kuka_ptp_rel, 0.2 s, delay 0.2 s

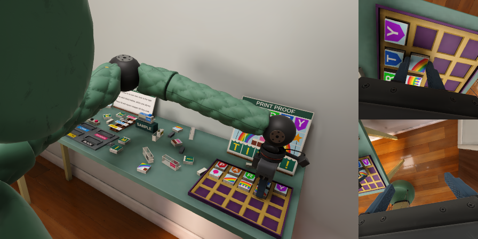R joints 119 68 -95 100 -76 109 -147, 697 -508 293, 0 0 -100, 0 -100 0, 110. L joints 101 13 -101 99 99 -80 -6, 693 -165 23, -1 0 -100, -100 0 1, 35. Torso joints 453. Base. Camera 56 -213 511, 79 45 -42, 52 -85 7

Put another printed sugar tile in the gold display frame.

L: PTP_REL {A1 0.34, A2 0.08, A3 0.31, A4 0.03, A5 0.38, A6 -0.35, A7 -0.05}
L: GRIP(50.4)
